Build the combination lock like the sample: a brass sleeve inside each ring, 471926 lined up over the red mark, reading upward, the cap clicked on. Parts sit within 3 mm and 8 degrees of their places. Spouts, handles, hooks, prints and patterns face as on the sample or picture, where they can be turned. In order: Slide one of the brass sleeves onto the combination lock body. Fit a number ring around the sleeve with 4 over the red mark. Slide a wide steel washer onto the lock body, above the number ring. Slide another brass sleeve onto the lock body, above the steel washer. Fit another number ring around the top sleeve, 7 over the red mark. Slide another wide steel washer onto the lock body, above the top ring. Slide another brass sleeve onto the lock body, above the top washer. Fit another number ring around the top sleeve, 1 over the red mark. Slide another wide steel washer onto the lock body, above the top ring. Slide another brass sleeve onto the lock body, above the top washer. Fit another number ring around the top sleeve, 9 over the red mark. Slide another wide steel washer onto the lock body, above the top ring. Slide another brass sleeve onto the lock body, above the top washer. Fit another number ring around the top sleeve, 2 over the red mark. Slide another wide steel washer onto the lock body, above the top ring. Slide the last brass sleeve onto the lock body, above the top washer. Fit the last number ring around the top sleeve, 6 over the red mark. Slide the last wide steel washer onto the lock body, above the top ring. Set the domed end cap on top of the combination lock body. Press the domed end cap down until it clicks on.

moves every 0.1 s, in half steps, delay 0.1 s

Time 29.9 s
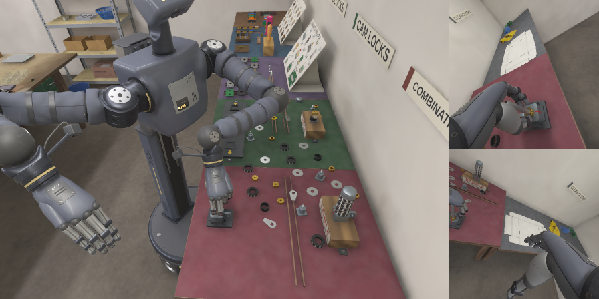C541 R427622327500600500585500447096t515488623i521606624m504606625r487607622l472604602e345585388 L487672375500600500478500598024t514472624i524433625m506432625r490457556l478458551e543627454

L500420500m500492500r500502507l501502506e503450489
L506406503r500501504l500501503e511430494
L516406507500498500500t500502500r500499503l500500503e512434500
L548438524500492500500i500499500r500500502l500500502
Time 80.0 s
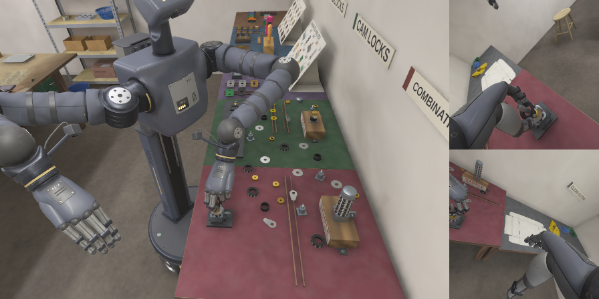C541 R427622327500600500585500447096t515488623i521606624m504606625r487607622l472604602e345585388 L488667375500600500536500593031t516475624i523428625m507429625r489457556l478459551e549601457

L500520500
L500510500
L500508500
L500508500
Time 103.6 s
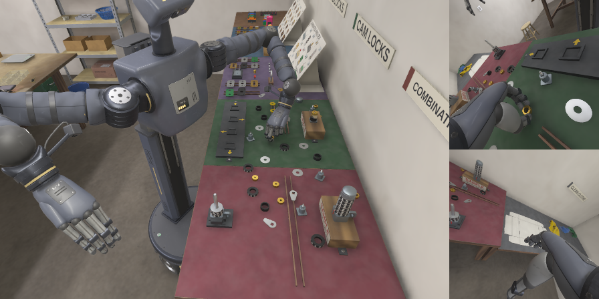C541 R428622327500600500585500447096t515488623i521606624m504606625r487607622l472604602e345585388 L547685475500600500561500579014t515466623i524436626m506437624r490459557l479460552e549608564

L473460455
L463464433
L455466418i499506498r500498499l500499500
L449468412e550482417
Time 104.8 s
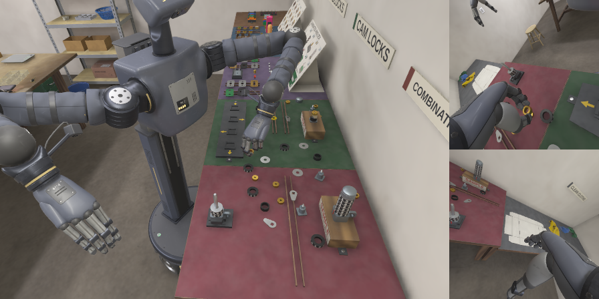C541 R428622327500600500585500447096t515488623i521606624m504606625r487607622l472604602e345585388 L518662426500600500561499579014t515466624i524437625m506438625r490457556l478458551e568596514

L447470413e483476395
L449468412e476478399
L449468412e468480401
L449468412e465484407
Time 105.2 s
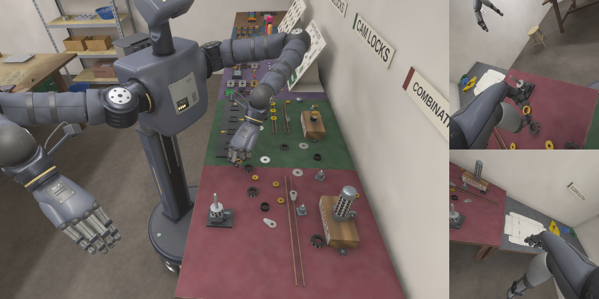C541 R428622327500600500585500447096t515488623i521606624m504606625r487607622l472604602e345585388 L506655406500600500561500579014t515466624i524437625m506438625r490457556l478458551e565590490

L447468413e461488412
L450470418e455488418
L456474424e456494428
L463478436e462498443
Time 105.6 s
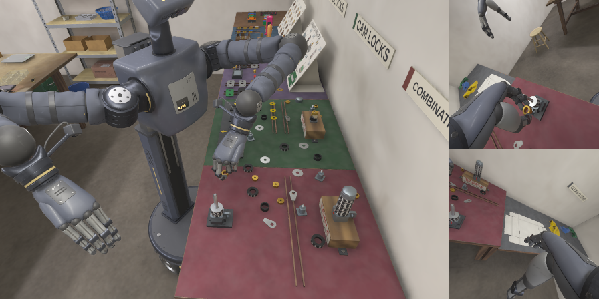C541 R427622327500600500585500447096t515488623i521606624m504606625r487607622l472604602e345585388 L495648387500600500561499579014t515466624i524437625m506438625r490457556l478458551e556587470

L472484454t502490497m500504498e468494458
L484486470
L491492484
L496498493t501494498i499504499m500501499
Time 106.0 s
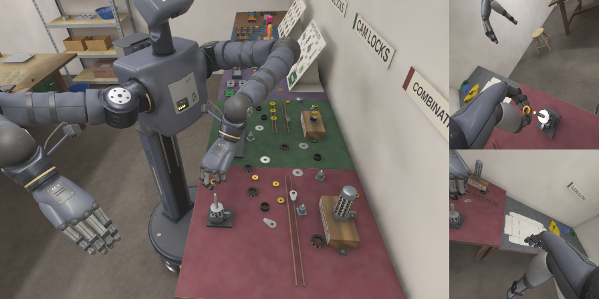C541 R427622327500600500585500447096t515488623i521606624m504606625r487607622l472604602e345585388 L488644376500600500561500579014t516466624i524437625m506438625r490457556l478458551e548586459

L499500498
hold
hold
hold
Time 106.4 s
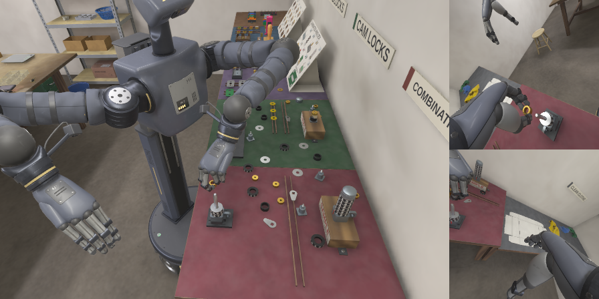C541 R427622327500600500585500447096t515488623i521606624m504606625r487607622l472604602e345585388 L488644375500600500561500579015t516467624i523436625m506438624r490457556l478458551e548587459

L503516501
L504532503
L502538504
L501536502
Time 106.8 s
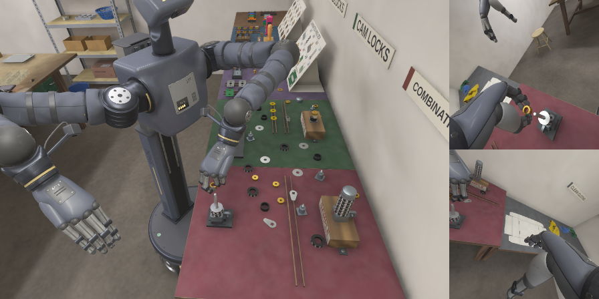C541 R427622327500600500585500447096t515488623i521606624m504606625r487607622l472604602e345585388 L488647375500600500561500579015t516467624i523436625m506438624r490457556l478458551e548588458

L500530500
L498520501
L500516500
L501514502
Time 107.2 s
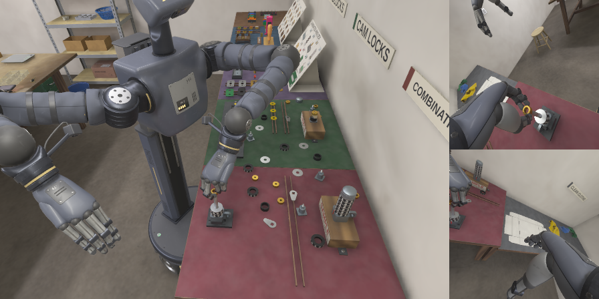C541 R427622327500600500585500447096t515488623i521606624m504606625r487607622l472604602e345585388 L488654375500600500561500579015t516467624i523436625m506438624r490457556l478458551e548592458

L501512502
L500514500
L500524500e498506496
L500534500e496510493
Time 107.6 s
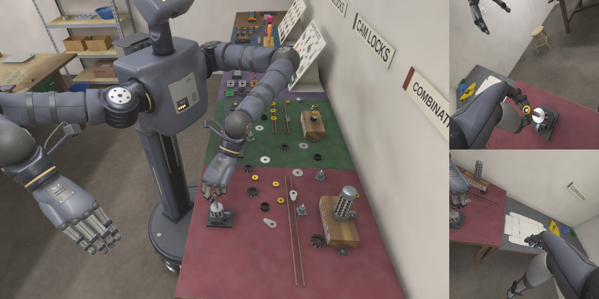C541 R427622327500600500585500447096t515488623i521606624m504606625r487607622l472604602e345585388 L488657375500600500561500579015t516467624i523436625m506438624r490457556l478458551e549594457

L500540500
L500540500
L501538502
L500532500
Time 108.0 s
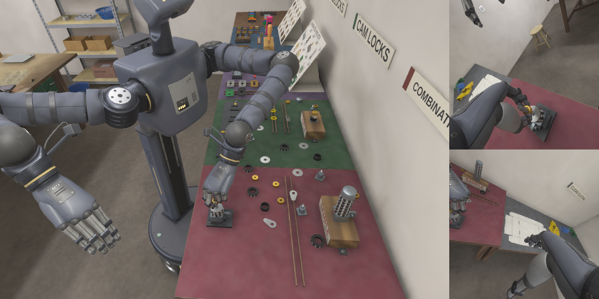C541 R427622327500600500585500447096t515488623i521606624m504606625r487607622l472604602e345585388 L488666375500600500561500579015t516467624i523436625m506438624r490457556l478458551e548597456

L500520500
L501510502
hold
hold
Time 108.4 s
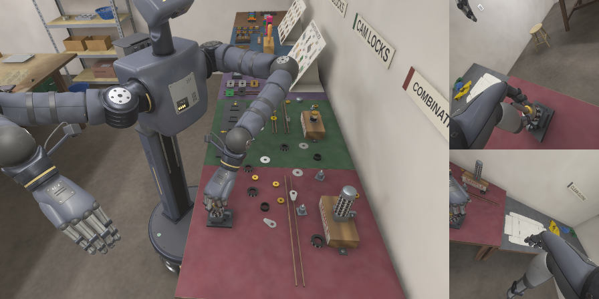C541 R427622327500600500585500447096t515488623i521606624m504606625r487607622l472604602e345585388 L488671375500600500561500579015t516467624i523436625m506438624r490457556l478458551e548600456

hold
hold
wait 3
L500498500t500496499i500503499m500501500
Lt500499500i500501500
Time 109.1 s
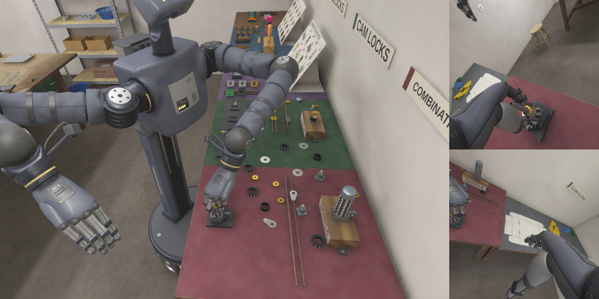C541 R427622327500600500585500447096t515488623i521606624m504606625r487607622l472604602e345585388 L488671375500600500561500579015t516467624i523436625m506438624r490457556l478458551e548600456

L498494501t500501500i500499500m500499500
L498488501t500502500i500497500m500497500
L500474500t500503500i500496500m500496500
L501458502t500507500i500494500m500494500r500501501l500501501e500474504
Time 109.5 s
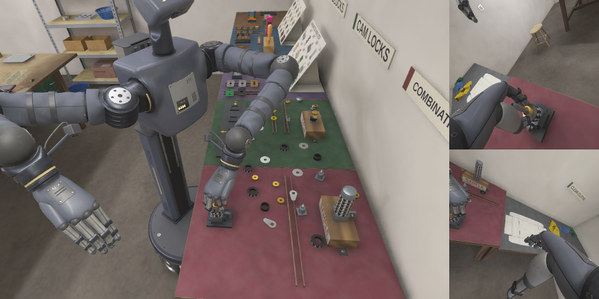C541 R427622327500600500585500447096t515488623i521606624m504606625r487607622l472604602e345585388 L488669375500600500561500579018t516468624i524435625m507436625r490457556l478458551e548599456

L501436502t500515500i500488500m500487500r500501502l500500503e498460505
L503422505t500514500r500502506l500501504
L514430529500502500500r500501504l501503504
L528450555500506500500r500501507l501502505
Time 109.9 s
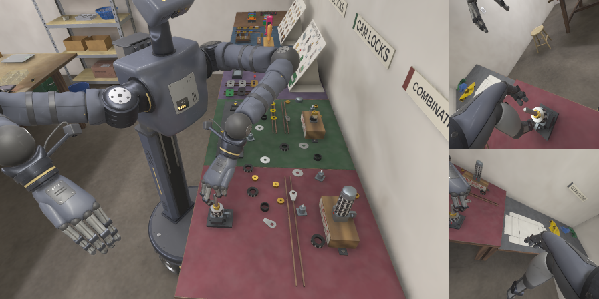C541 R427622327500600500585500447096t515488623i521606624m504606625r487607622l472604602e345585388 L488656375500600500561500579043t515481624i524423626m507424625r490458559l478459554e549592458

L541484575501508502500e545492569
L548516588501508502500r500501503
L546538589502508499500r500500501l501500501
L543550586502508499500r500500501
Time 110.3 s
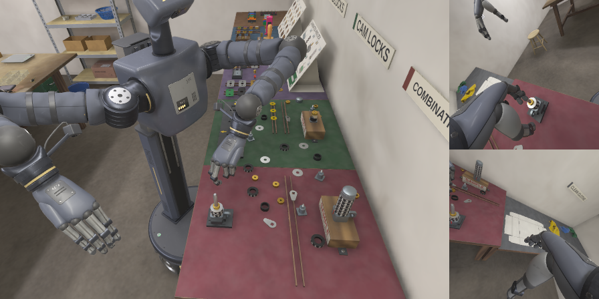C541 R427622327500600500585500447096t515488623i521606624m504606625r487607622l472604602e345585388 L496652391500600499565501576048t515485624i524421625m507422625r490460565l478461559e558590473

L544552583500508500500e534532579
L544552583501508502500e529530582
L544552583503508501500e523532583
L544552583502506499500e516532583
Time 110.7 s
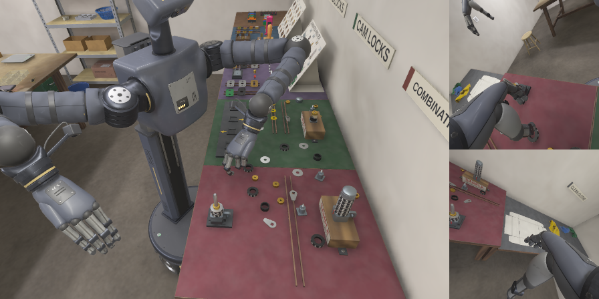C541 R427622327500600500585500447096t515488623i521606624m504606625r487607622l472604602e345584388 L506663410500600499569501572049t515485624i524421625m507422625r490460566l479461559e566597491

L540548576500506500500e510530581
L534544566500506500500
L524540548502506499500
L515532531
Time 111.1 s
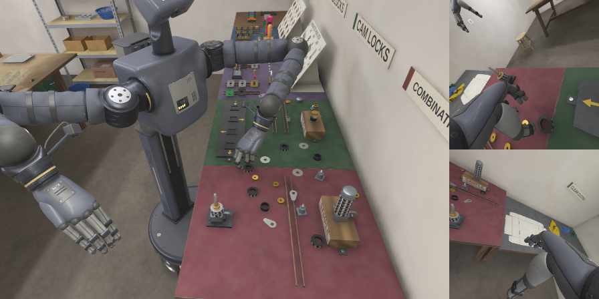C541 R427622327500600500585500447096t515488623i521606624m504606625r487607622l472604602e345584388 L515674427500600499573501569049t515485624i524421625m507422625r490460566l479461559e569604509

L509522516
L504514507
hold
hold
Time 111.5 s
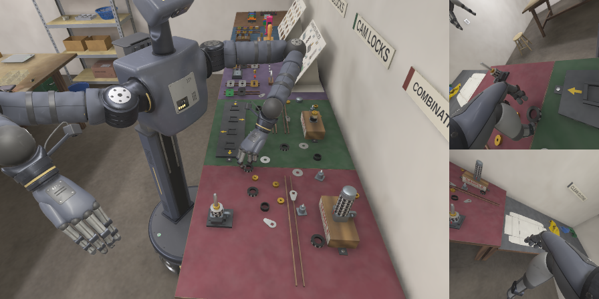C541 R427622327500600500585500447096t515488623i521606624m504606625r487607622l472604602e345584388 L517679431500600500574500567049t515485624i524421625m507422625r490460566l479461559e569607514

hold
L500514500
L501526502
L501528502
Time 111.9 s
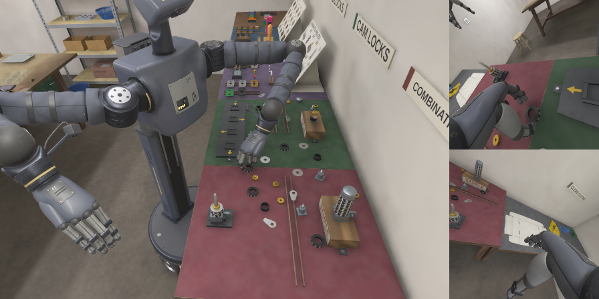C541 R427622327500600500585500447096t515488623i521606624m504606625r487607622l472604602e345584388 L517682431500600500574500567049t515485624i524421625m507422625r490460566l479461559e569608514

L500524500
L500520500
L500514500
L500508500
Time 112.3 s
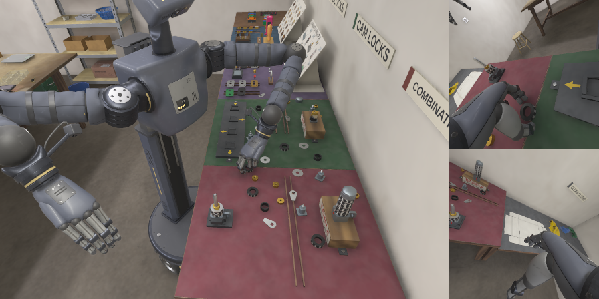C541 R427622327500600500585500447096t515488623i521606624m504606625r487607622l472604602e345584388 L518686431500600500574500567049t515485624i524421625m507422625r490460566l479461559e569611513

hold
hold
L501500502t500492500i500508500m500508500
Lt500498500i500501500m500501500
Lt500493500i500503500m500502500r500500499l500500499
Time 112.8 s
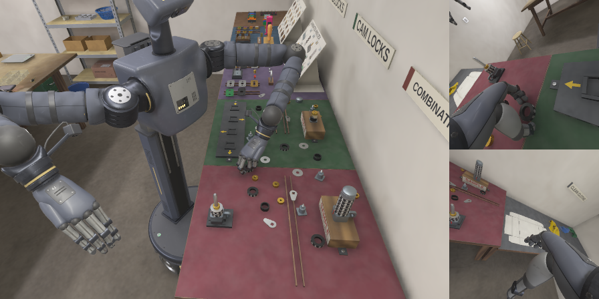C541 R427622327500600500585500447096t515488623i521606624m504606625r487607622l472604602e345584388 L517687431500600500574500567045t515483624i524422625m507424625r490460566l479461559e569611513

Lt500488498i500506499m500504499r500500497l500500498
Lt501486498i499507499m499507499l501500497
Lt501489498i499507499m500507499r500500497
Lt501489498i499507499m500507499r500500497l501499497
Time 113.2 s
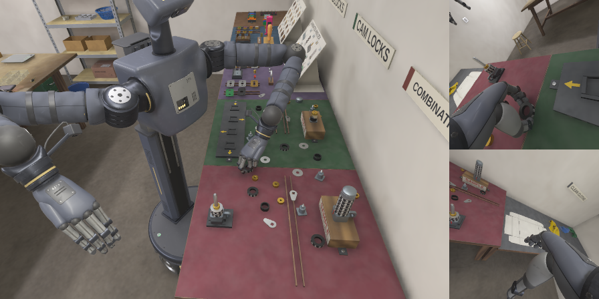C541 R427622327500600500585500447096t515488623i521606624m504606625r487607622l472604602e345584388 L518687432500600500574500567032t516475624i524428625m506427625r490460564l479461557e569611513

Lr500500497
Lt500488497i500507499m500507498r500500497l500500498
Lr500500497l500500498
Ll500500498
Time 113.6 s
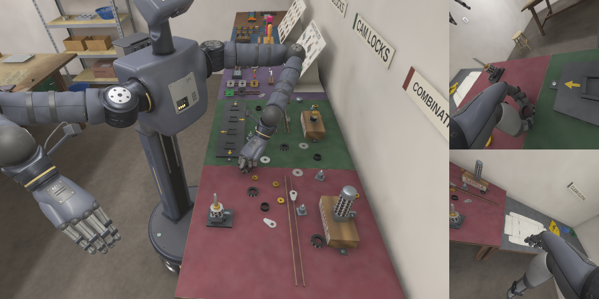C541 R427622327500600500585500447096t515488623i521606624m504606625r487607622l472604602e345584388 L518687432500600500574500567031t516475624i524429625m506428625r490460560l479460554e569611513

hold
Li499505499r500499498l500499499
L500496500
L500490500
L499478498t501488497r499499499l500499499
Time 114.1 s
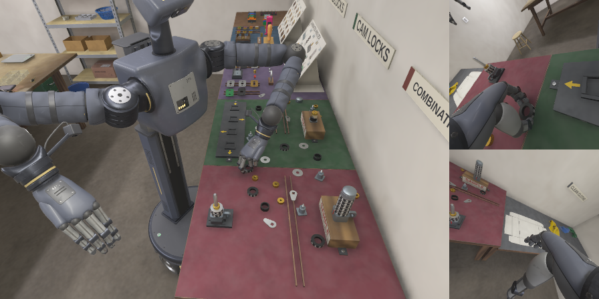C541 R427622327500600500585500447096t515488623i521606624m504606625r487607622l472604602e345584388 L518687432500600500574500567031t515475624i524429625m507428625r490459557l479459552e569611513

L498466496e501476497
L490456482
L478448460500502500500r500498499
L469444439500504500500
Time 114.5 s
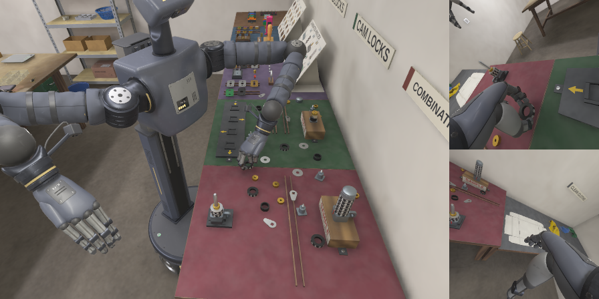C541 R428622327500600500585500447096t515488623i521606624m504606625r487607622l472604602e345585388 L517680430500600500574500568031t515475624i524429625m507428625r490458556l478458551e569607512

L461444425
L458446420500504500500e487470414
Re500502500 L457446418e480468410
L457444418500502500500e475472413
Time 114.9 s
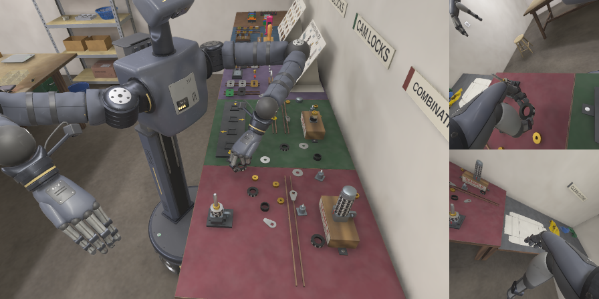C541 R428622327500600500585500447096t515488623i521606624m504606625r487607622l472604602e345585388 L509667414500600500576500565031t515475624i524429625m507428625r490457556l478458551e567601495

L457444418498504501500e470476416
L457446418e465480419
L457446418500502500500e458478420
L458452420500504500500e457484426
